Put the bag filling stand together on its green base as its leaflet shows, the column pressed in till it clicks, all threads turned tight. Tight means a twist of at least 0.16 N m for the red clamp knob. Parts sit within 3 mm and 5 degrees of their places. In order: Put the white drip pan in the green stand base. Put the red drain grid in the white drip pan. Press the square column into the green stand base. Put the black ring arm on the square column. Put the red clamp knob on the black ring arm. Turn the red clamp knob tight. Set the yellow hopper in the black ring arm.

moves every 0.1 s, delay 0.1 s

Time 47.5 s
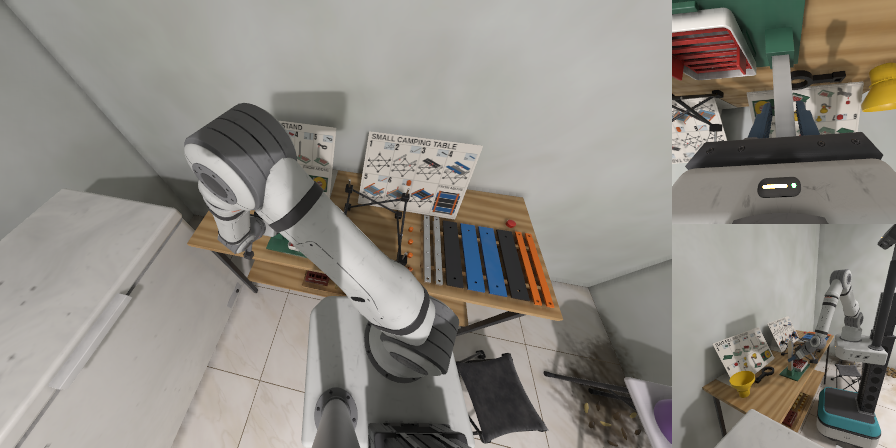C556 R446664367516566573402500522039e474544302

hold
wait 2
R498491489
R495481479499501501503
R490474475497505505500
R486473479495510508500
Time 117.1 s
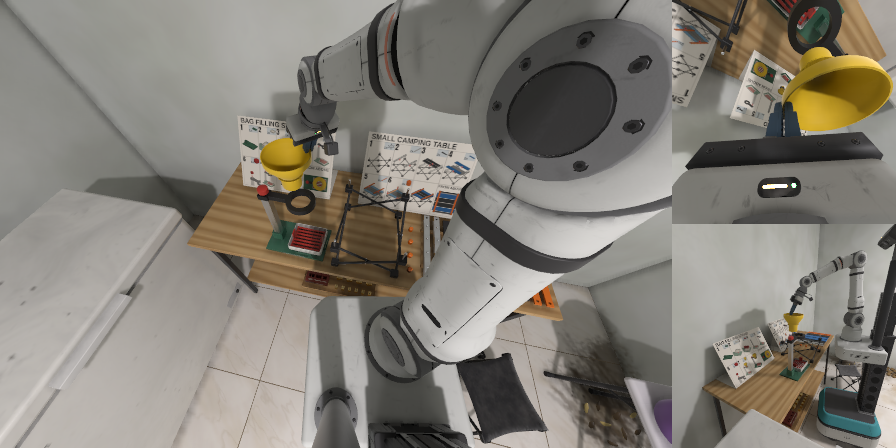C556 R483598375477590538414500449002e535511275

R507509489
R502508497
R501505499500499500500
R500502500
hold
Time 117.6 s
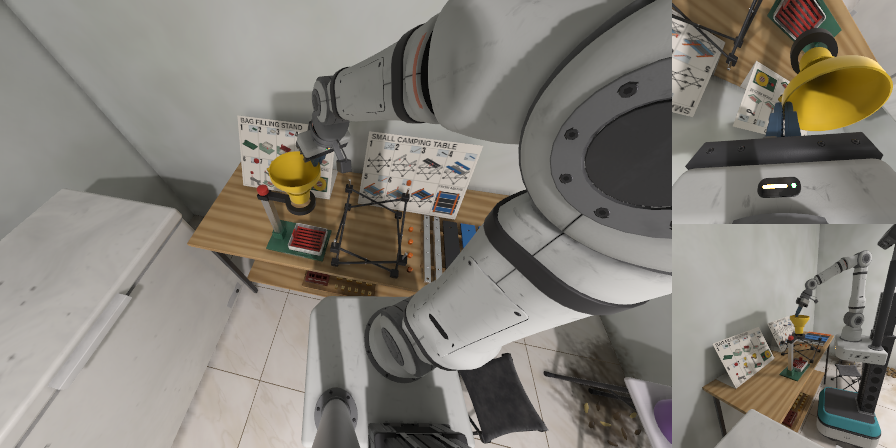C556 R488602368477590537415500447002e537511269

hold
hold
R500500499
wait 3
R500500501
R499503501
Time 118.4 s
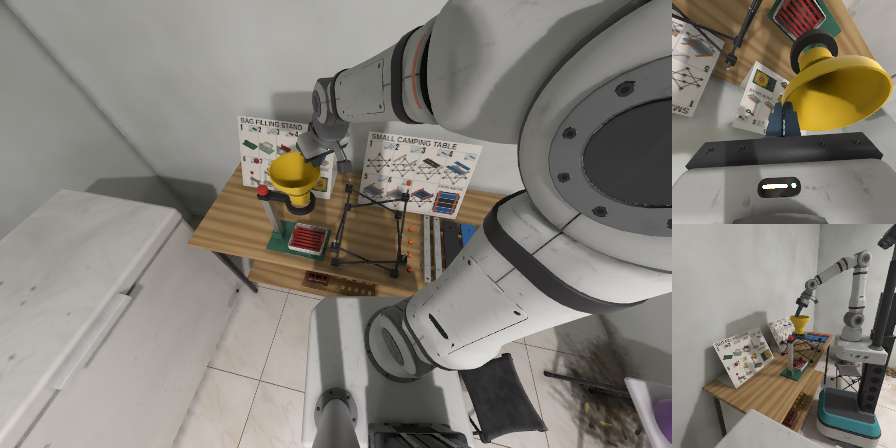C556 R488602368477590537415500447002e537511270

R499505501499500500500
R499506501
R500505501
R500505500
R500505499
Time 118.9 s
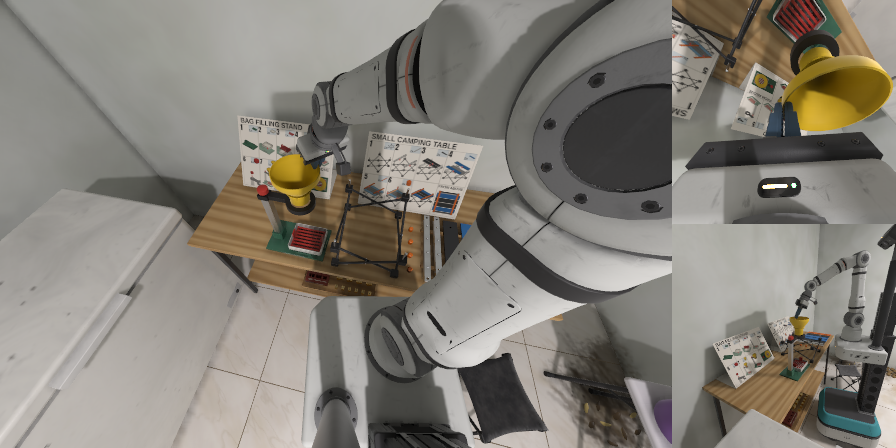C556 R487605368477590536415500447002e536511272

R500506499
R500506500
R500505500
R500505500
R500506500
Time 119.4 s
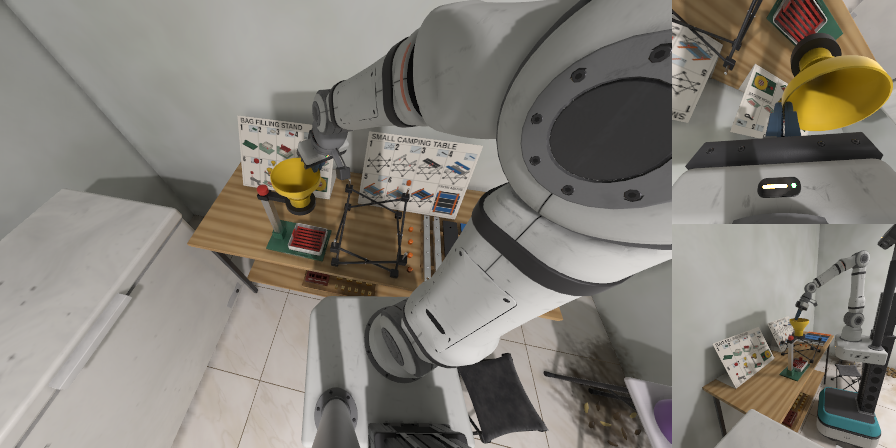C556 R487608368477590536415500447002e536511273

R500506500
R500506500
R500505500
R500505499
R500505499
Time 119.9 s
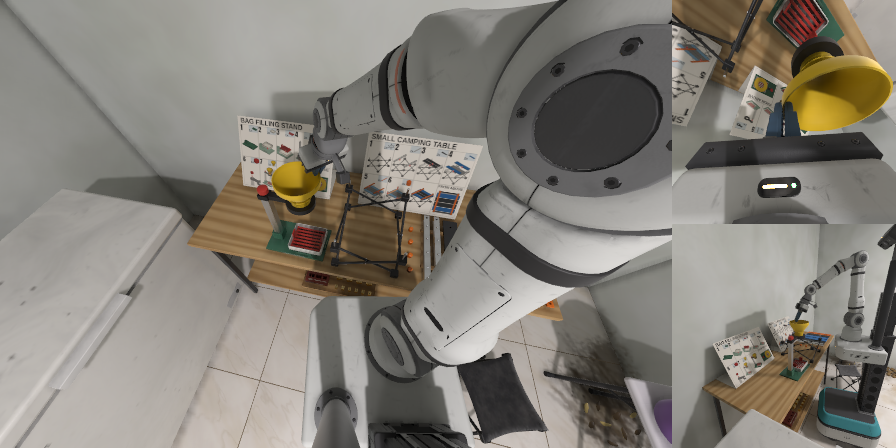C556 R487611368477590536415500447002e535511274

R500506500
R500506500
R500505500
R500505500
R500506500
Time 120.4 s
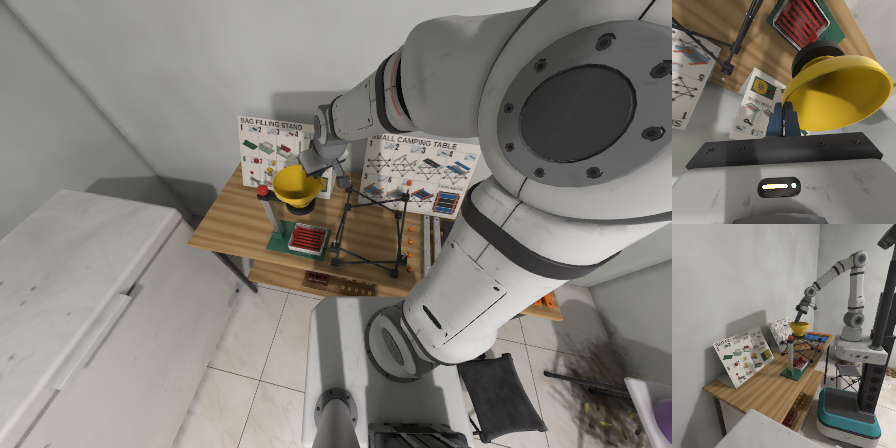C556 R487614368477590536415500447002e534511276

R500506500
R500505500
R500504499
hold
hold
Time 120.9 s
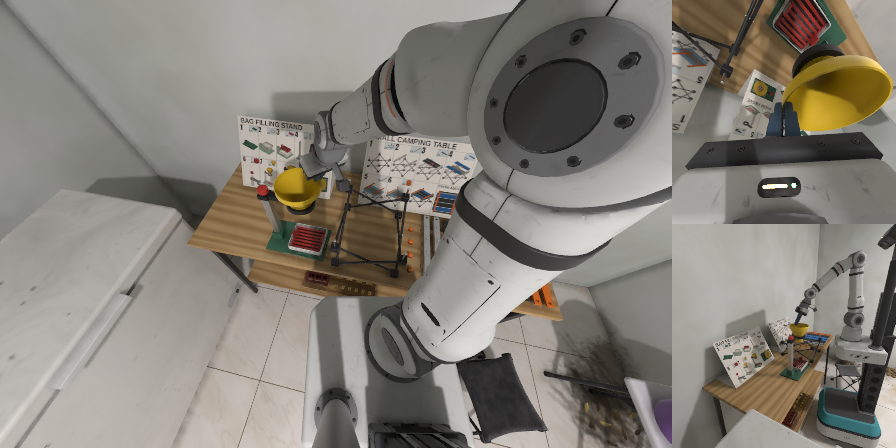C556 R487617368477590536415500447002e534511278

hold
R500500500500500500516
hold
hold
hold
hold
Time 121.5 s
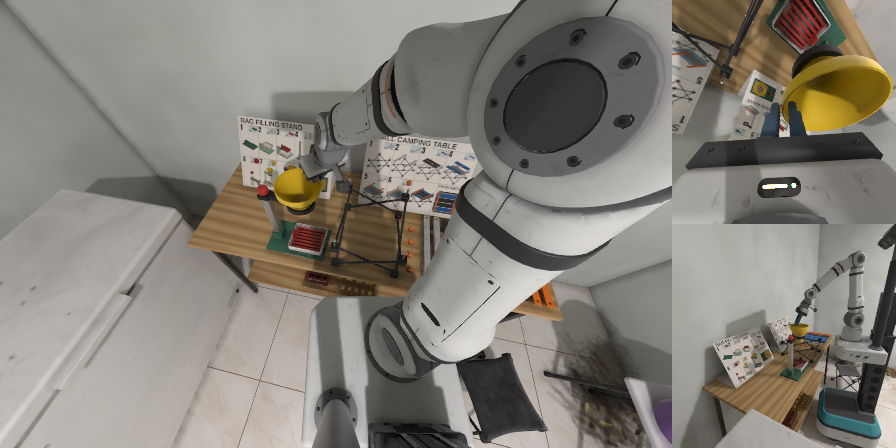C556 R487617368476590536415499447017e534511278

hold
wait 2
R503488496500500500540
R507475490500500500540
R510462484500500500540
R511457482500500500537
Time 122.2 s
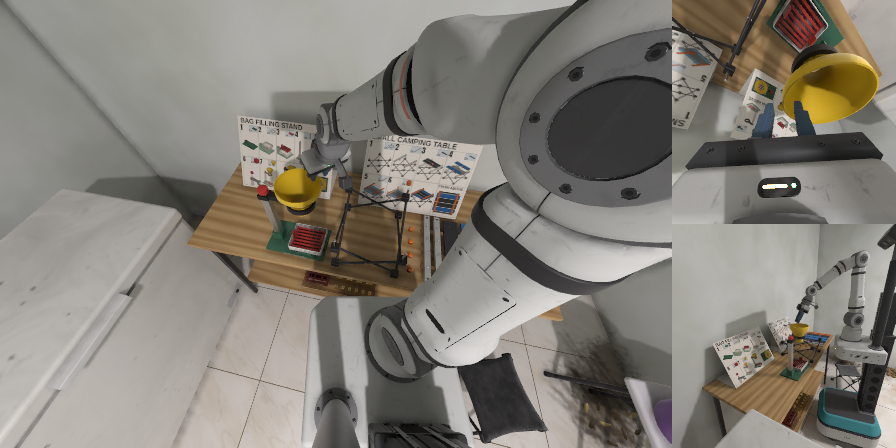C556 R489610366476590536415499447033e536511273

R509465486
R506477491
R503489496
R501495499
hold
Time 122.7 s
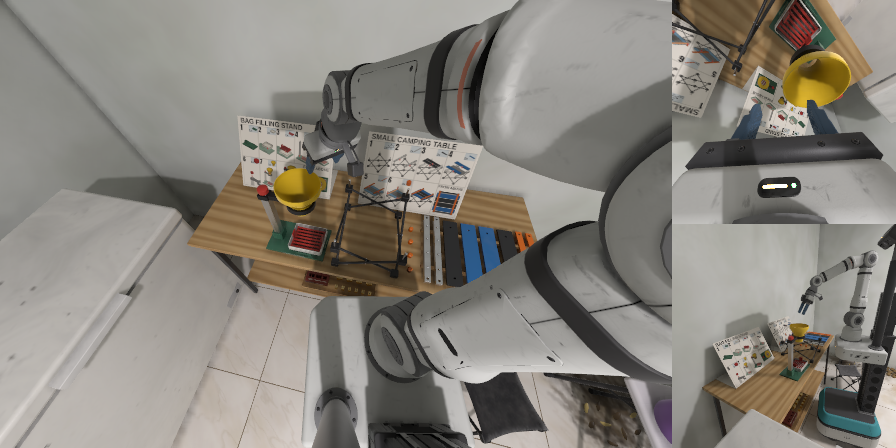C556 R493597360476590536415499447065e542511260

hold
hold
hold
hold
hold
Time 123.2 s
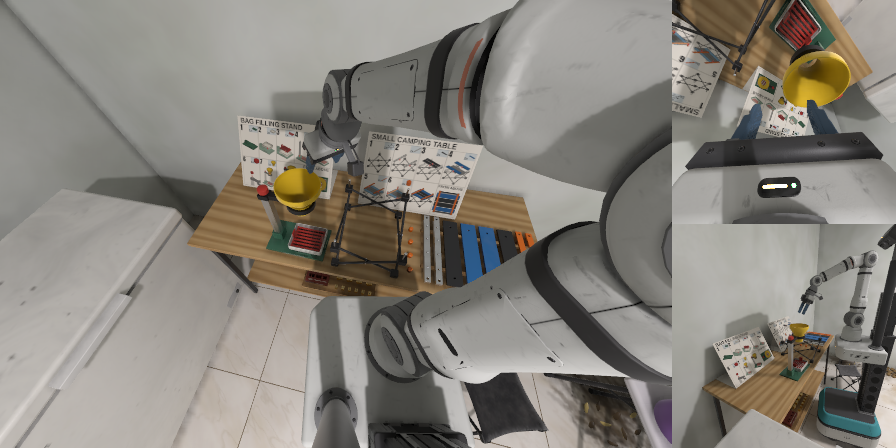C556 R493597360476590536415499447065e542511260

hold
hold
hold
hold
hold
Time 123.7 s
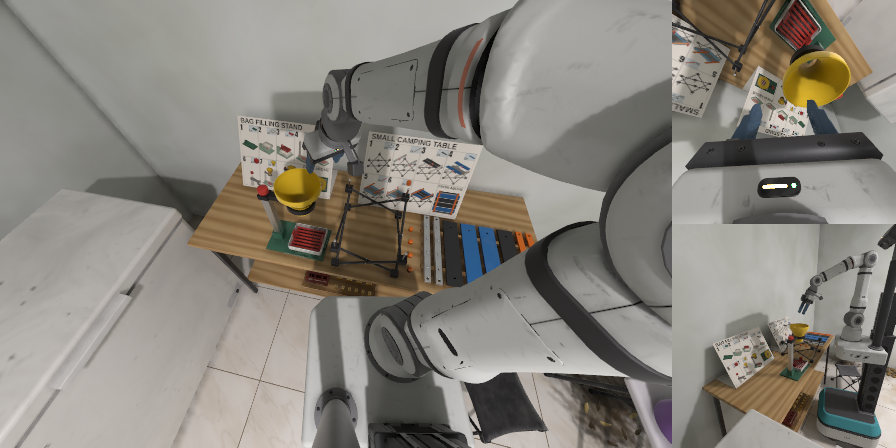C556 R493597360476590536415499447065e542511260

done
